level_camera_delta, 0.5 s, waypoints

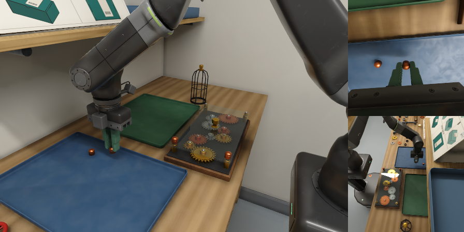R -162 369 532, 0 100 0, 90 0 -44, 16. Camera 428, 2 45 89, 100 -4 0

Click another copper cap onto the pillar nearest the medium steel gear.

R630469632500500500484
